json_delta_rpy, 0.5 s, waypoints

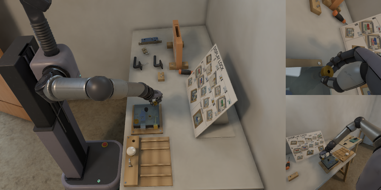R 493 -8 870, -1 0 -100, 72 69 0, 17, tips 13 25 104, 20 56 105, 5 53 105, -8 37 47. Base. Camera 525 -853 1778, -8 71 -70, 100 2 -9

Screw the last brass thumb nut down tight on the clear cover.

{"arm": {"position": {"x": -0.2, "y": 1.6, "z": -6.1}, "rotation": {"roll": 0.0, "pitch": -0.1, "yaw": 0.0}, "grip": 0.02, "thumb": {"thumb_x": 2.7, "thumb_y": 18.3, "thumb_z": -6.2}, "index": {"index_x": -1.3, "index_y": -11.6, "index_z": -3.2}, "middle": {"middle_x": 0.5, "middle_y": -6.7, "middle_z": -2.6}, "ring": {"ring_x": 0.0, "ring_y": 0.1, "ring_z": 0.0}}}
